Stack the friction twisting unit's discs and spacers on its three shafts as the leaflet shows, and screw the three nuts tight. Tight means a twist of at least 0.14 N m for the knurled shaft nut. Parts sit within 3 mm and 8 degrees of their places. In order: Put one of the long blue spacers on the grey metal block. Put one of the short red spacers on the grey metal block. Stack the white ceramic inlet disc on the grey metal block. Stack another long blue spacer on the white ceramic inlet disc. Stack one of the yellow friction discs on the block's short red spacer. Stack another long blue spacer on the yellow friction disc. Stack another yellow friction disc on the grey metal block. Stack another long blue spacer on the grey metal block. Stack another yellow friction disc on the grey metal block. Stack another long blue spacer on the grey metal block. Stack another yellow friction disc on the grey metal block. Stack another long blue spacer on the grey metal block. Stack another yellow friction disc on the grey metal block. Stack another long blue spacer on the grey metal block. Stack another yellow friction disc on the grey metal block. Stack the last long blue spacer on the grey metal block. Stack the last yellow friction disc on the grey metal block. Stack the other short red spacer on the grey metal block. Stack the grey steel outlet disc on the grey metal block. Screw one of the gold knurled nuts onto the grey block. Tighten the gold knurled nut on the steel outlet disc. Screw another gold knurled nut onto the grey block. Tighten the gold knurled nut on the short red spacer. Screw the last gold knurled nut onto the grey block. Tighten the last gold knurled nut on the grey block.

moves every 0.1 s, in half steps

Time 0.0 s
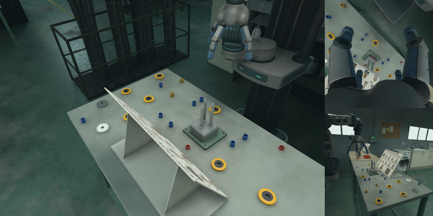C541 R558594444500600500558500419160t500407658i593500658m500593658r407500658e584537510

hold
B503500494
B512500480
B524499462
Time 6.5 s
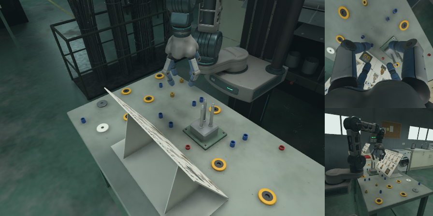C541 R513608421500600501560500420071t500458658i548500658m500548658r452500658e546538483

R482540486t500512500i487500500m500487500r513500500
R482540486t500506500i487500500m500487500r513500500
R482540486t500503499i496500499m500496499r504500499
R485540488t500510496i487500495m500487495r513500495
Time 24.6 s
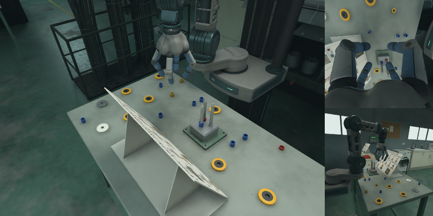C541 R503608427501600500597499475067t500457657i544500657m500543657r457500657e543537487

R401530529500532502500
R400536523500532502500
R399540514500532502500
R398544504500532502500
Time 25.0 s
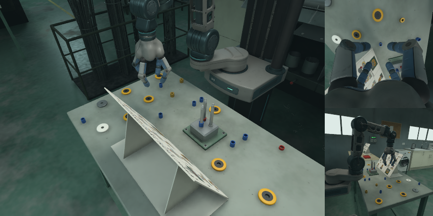C541 R482615432501600500589499454067t500457657i544500657m500543657r457500657e533538481

R401548493500532502500
R402550487500530502500
R405552479500530502500
R408554472500532502500
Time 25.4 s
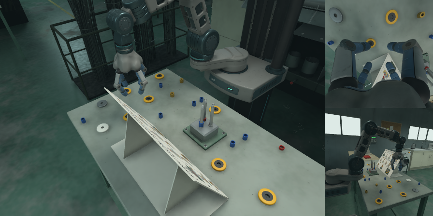C541 R461626431501600500576499435067t500457657i544500657m500543657r457500657e517543471

R412556466500532502500
R415558459498530504500
R418560453498530504500
R424562448498530502500
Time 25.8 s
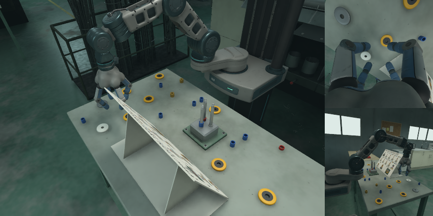C541 R443638423501600500559500419067t500457657i544500657m500543657r457500657e502555460

R429566446500524502500
R438566447500516502500
R455562455
R472552469
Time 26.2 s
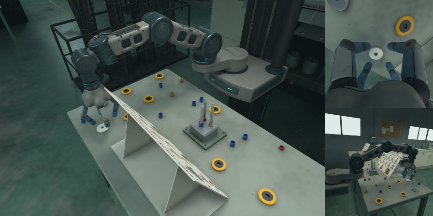C541 R430651414501600501548500412067t500457657i544500657m500543657r457500657e490575450

R488530481
R497510490
hold
hold
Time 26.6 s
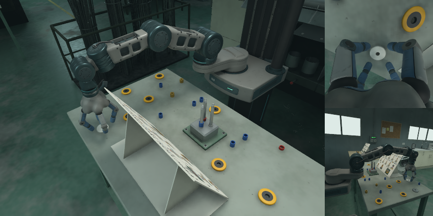C541 R428655412501600500549500413067t500457657i544500657m500543657r457500657e489579448

hold
hold
hold
R500500498
hold
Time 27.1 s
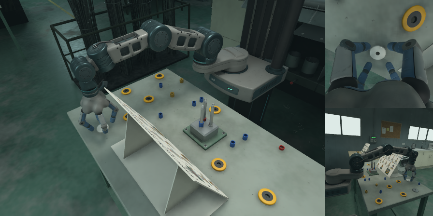C541 R428655412500600500549500413067t500457657i544500657m500543657r457500657e489579448

R500498498
hold
hold
hold
R496512502t500504500i496500500m500496500r504500500
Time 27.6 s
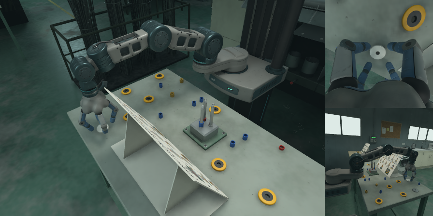C541 R428655411500600500549500413067t500457657i544500657m500543657r457500657e489579448

R494522503
R494524503t500504500m500496500r504500500
R498516500t500504500i496500500m500496500r504500500
R500508500t500504500m500496500r504500500
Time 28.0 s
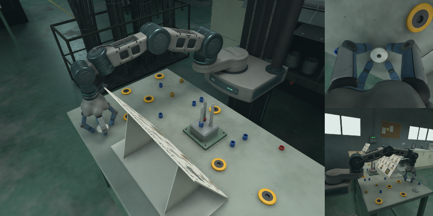C541 R427659412500600500549500413057t500462657i539500657m500539657r461500657e488582448

Rt500504500i496500500m500496500r504500500
Rt500504500i496500500m500496500r504500500
Rt500504500m500496500r504500500
Rt500504500i496500500m500496500r504500500
